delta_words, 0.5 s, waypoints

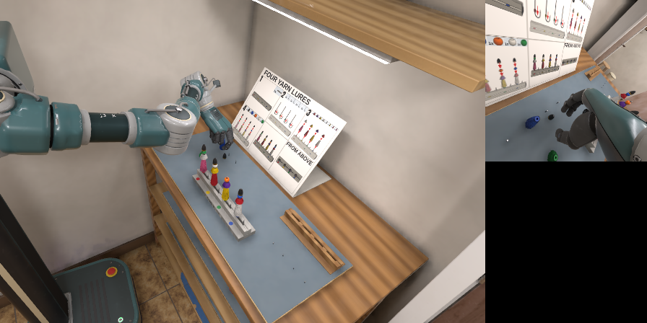R -18 668 856, -1 100 -1, 84 0 -54, 33, tips 15 23 124, 23 71 125, 6 71 125, -10 40 66, -22 39 59. Camera 750, 6 66 75, 100 -10 0

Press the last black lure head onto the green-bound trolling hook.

R right 20 down 25 away 2 cw 3 close 1t500500500i500500500m500500500r500500500l500500500
